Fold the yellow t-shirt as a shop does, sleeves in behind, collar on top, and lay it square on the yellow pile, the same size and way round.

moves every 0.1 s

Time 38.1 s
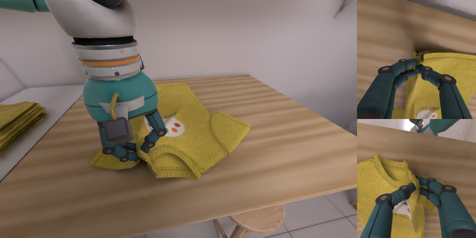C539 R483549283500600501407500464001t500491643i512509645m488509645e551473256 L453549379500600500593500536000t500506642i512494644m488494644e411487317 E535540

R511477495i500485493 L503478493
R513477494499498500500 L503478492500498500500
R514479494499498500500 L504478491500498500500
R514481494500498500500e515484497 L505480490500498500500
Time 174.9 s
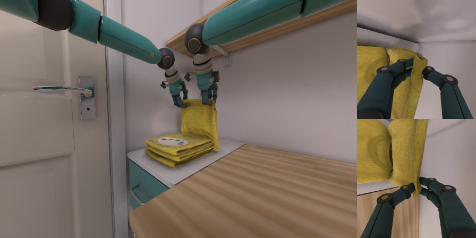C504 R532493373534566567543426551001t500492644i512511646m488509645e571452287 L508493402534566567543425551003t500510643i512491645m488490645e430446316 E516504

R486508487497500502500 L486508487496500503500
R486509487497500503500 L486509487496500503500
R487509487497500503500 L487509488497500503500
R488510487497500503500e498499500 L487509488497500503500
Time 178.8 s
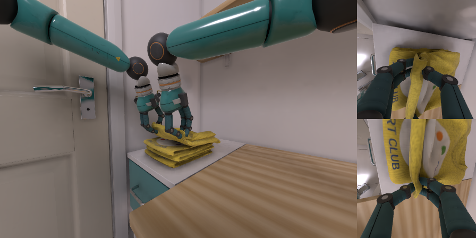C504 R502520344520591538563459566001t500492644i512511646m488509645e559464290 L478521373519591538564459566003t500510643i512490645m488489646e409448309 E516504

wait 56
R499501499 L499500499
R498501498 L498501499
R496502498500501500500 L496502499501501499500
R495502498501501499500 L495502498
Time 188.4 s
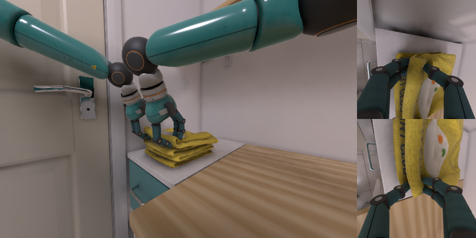C504 R496524341525582551560445559026t500478646i512521647m488521646e553465290 L472524371524582551560446559027t500523646i512479647m488479647e398451303 E516504

R500498499t500496500i500504500 L499498498501500500500
R499498499t500494500i500505500m500506500 L499499498501500500500t500505500i500494500m500495500
R498498498t500496500m500504500 L499499498m500496500
R499498498t500495500i500506500m500506500 L499498499500499501500t500505500i500495500m500494500
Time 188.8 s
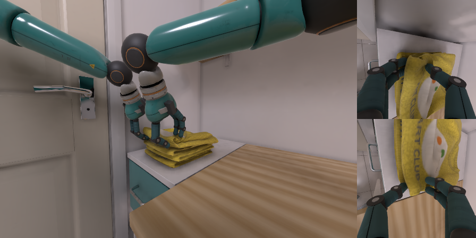C504 R496523341524582552560445559037t500472646i512526647m488527646e554464290 L472523370524582552560445559037t500528646i512473647m488474647e398451302 E516504

R499499498501499501500i500504500m500504500 L499498499i500496500
R499499498t500495500i500506500m500506500 L500499498t500505500i500495500m500495500
R499498499m500504500 L499499498501500500500t500504500i500496500m500496500
R499498499t500494500i500506500m500505500 L499498498t500505500i500495500m500495500
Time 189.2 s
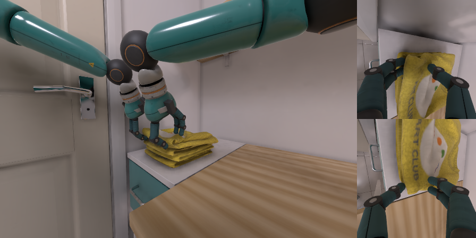C504 R495522340523582553560446559048t500467646i512532647m488532647e554464290 L472523369523582553560445559047t500533646i512469647m488468647e397450302 E516504

R499498498m500504500e501495499 L498498498500500501500t500505500i500495500
R499498498t500494500i500506500m500506500 L499498499500499501500t500505500i500495500m500495500
R500498499501500501500 L499499498t500505500i500495500m500495500e501496499
R499499499 L500498498501500500500
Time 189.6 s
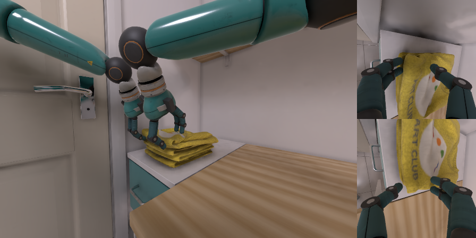C504 R495521339522582553560446559059t500461646i512537647m488537647e555463290 L471522369522582553560446559058t500538646i512463647m488463647e397449301 E516504

R499499498 L500498499
R499498498500499500500 L498499499
R499498499 L499498498500499501500
R500498499
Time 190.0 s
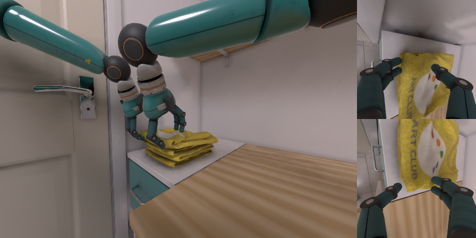C504 R494521339521582554560446559061t500460646i512539647m488539646e555462290 L471521368521582554560446559061t500540646i512461647m488461647e397449301 E516504

R500499499 L500499499
L499500500
hold
hold
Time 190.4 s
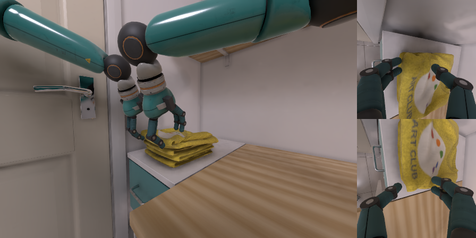C504 R494521339521582554560446559061t500460646i512539647m488539646e555462290 L471521368521582554560446559061t500540646i512461647m488461647e397449301 E516504

hold
R499500499 L500500499
R498500497 L499500497
R498499495 L498499496
R498497495 L497497495
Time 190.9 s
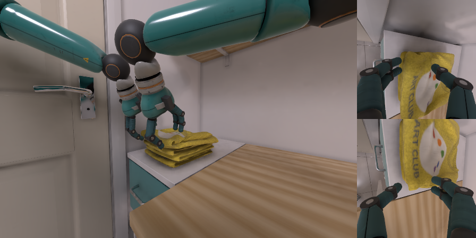C504 R494520337521582554560446559061t500460646i512539647m488539646e555462290 L470520366521582554560446559061t500540646i512461647m488461647e396449300 E516504

R498495495 L498495494
R499493495500500501500 L499493495
R500486496498501501500 L500486496498501501500
R501478496497501501500 L501478496497501501500
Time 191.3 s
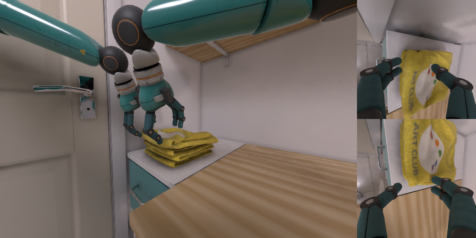C504 R493515335521583552561447559061t500460646i512539647m488539646e555460290 L470515364521583552561447560062t500540646i512461647m488461647e394448299 E516504

R502473496496501501500 L502473497496501501500
R503472497495501501500e504484497 L502473498495501502500
R504473500494501503500e506485497 L504473500494501503500e504490500
R506474502493501505500e509488497 L507474501492501505500e515488506
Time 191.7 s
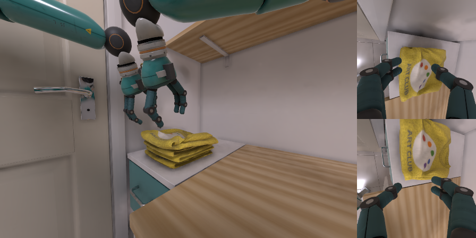C503 R495504334518587545563454562061t500460646i512539647m488539646e557454288 L471504363519587545563454563062t500540646i512461647m488461647e396444298 E516504

R509476503491501505500 L509476503491501506500e521487509
R512474505491501505500 L512474506492501505500e523486510
R512477506492501505500 L512478507492501505500e525488511
R512480507493501504500 L512480507493501505500
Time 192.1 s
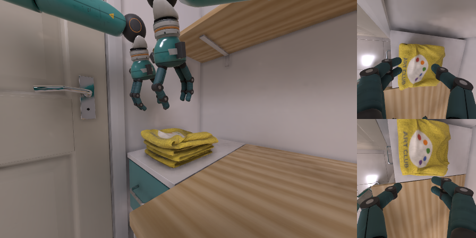C504 R499493336512594533567468566061t500460646i512539647m488539646e561450287 L476494365512594533567468566062t500540646i512461647m488461647e406438302 E516504

R510486506495501503500 L510486506495501503500
R507490504497500502500 L507490504497501502500
R504495502498500501500 L503495502
hold
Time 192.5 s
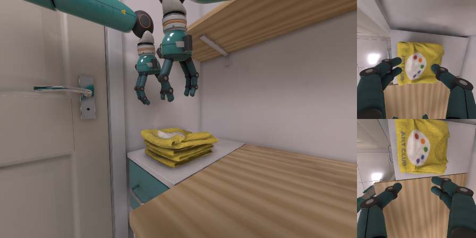C504 R502490337510595529569473568061t500460646i512539647m488539646e563449287 L478490366510595529569472567062t500540646i512461647m488461647e412436305 E516504

hold
hold
R503501501 L503500506500499501500
R507502503499501501500 L506500512501499502500
R511503505499502502500 L510501517503500503500
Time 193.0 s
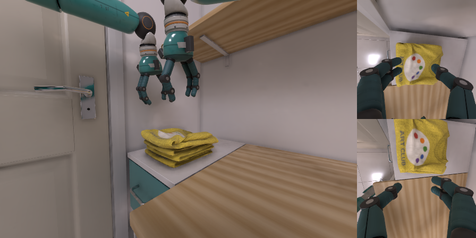C504 R503490338509595528569473567061t500460646i512539647m488539646e564450287 L480490369508595530569473567062t500540646i512461647m488461647e415436306 E516504

R514504505498502502500 L513502522504500503500
R518506506498502503500 L516504528505499504500
R520509507497503504500 L517506533506499505500
R521511508497503503500 L517508533506499506500
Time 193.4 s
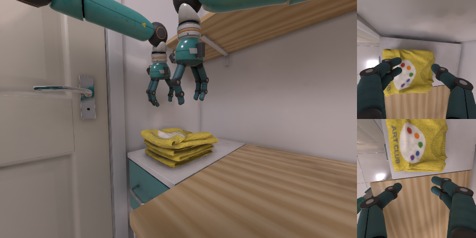C504 R511493340506597525573479565061t500460646i512539647m488539646e570453287 L486491381502593536570473566062t500540646i512461647m488461647e427438311 E516504

R520513508497503503500 L516508531506499505500
R519514508497503504500 L515509529507499505500e535507509
R517515507497503504500 L514510528507499506500e534508506
R517516508497503503500 L512511525507499506500
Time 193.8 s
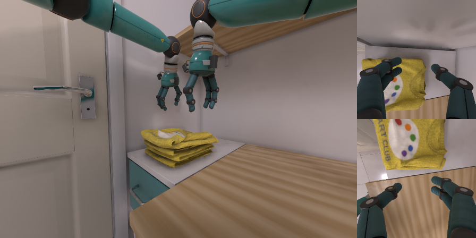C504 R519499344502598520576486563061t500460646i512539647m488539646e576457287 L492495394494589544571473565062t500540646i512461647m488461647e442441316 E516504

R515517508497503503500 L511513523506499505500
R515519508497503503500 L509516523505499504500
R516521509498502503500 L508519522504500503500
R515525509498502503500e509512499 L507522521504500503500
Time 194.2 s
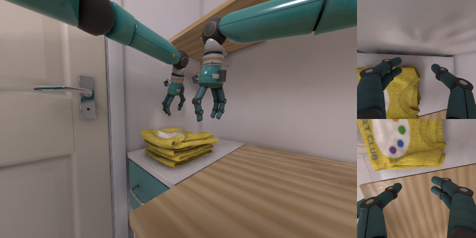C504 R526507347498599516579492560061t500460646i512539647m488539646e581463287 L496502404488586550572473564062t500540646i512461647m488461647e455449318 E516504

R513527508498502503500 L507525519504500503500
R511528506498502503500 L506527515504501503500
R508529504498502503500 L504528511504501502500
R503527503 L503525506503500501500
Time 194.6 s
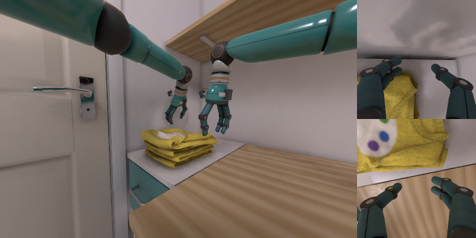C504 R530520350494599512581498558061t500460646i512539647m488539646e583470286 L498514411485582555574472562062t500540646i512461647m488461647e463459319 E516504

R500526501 L502523503
R500522499 L501519501
R500518499 L501517500
R500513500 L501512500
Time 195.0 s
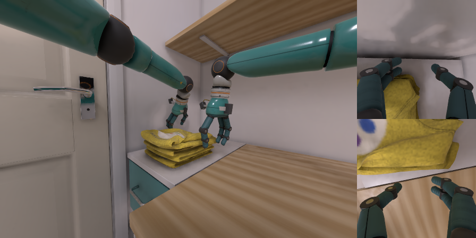C504 R530529350493599512581498558061t500460646i512539647m488539646e584476286 L499523412484581556574472562062t500540646i512461647m488461647e465465319 E516504

R500510500 L500509500
R500505500
hold
hold
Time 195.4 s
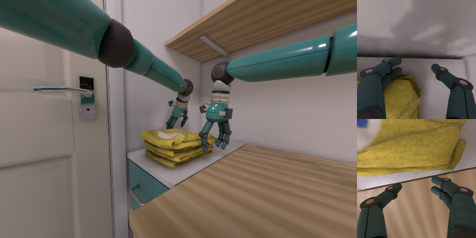C504 R530532350493599512581498558061t500460646i512539647m488539646e584477286 L499525412484581556574472562062t500540646i512461647m488461647e465466320 E516504

hold
R499500501 L500500500
R498500502
R498500503 L501500499
R498500503
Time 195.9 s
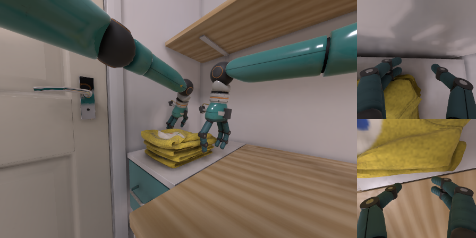C504 R530532351493599512581498558061t500460646i512539647m488539646e583478287 L499525412484581556574472562062t500540646i512461647m488461647e465466320 E516504

R497500504 L501500499
R497500504 L501500499
R497500505 L501500499
R496500505 L501500499
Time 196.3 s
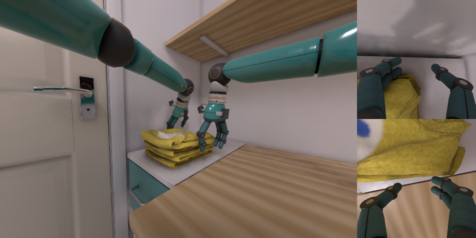C504 R529532353494599512581498558061t500460646i512539647m488539646e581478287 L500525411484581556574472562062t500540646i512461647m488461647e465466320 E516504

R496500504 L501500499
R497500504 L501500499
R497500505
R496500505
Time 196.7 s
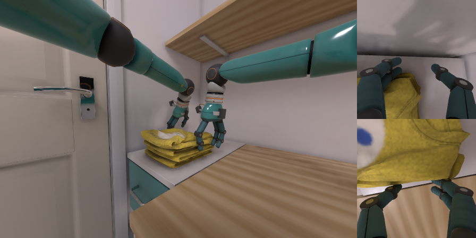C504 R527532355494599512581498558061t500460646i512539647m488539646e577477288 L500525411484581556574472562062t500540646i512461647m488461647e465465320 E516504

R496500504
R496500504
R497500504
R497500504
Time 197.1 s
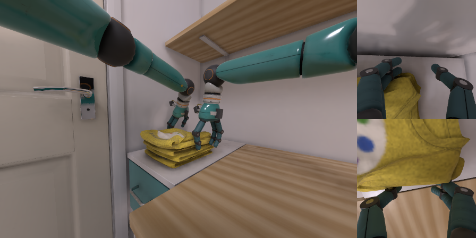C504 R526532357494599512581498558062t500460646i512539647m488539646e575477289 L500525411484581556574472562062t500540646i512461647m488461647e465465319 E516504

R498500503
R498500502i500499500
hold
hold
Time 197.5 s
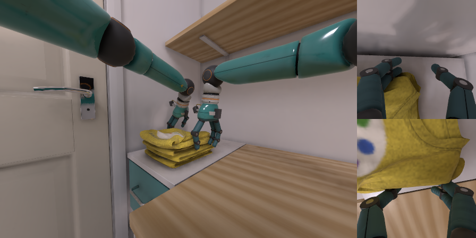C504 R525532357494599512581498558061t500460646i512539647m488539646e573477289 L500525411484581556574472562062t500540646i512461647m488461647e465465320 E516504

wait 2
R501500499 L499500500
R502500498
R504500496 L499499501
R505500494 L499498502
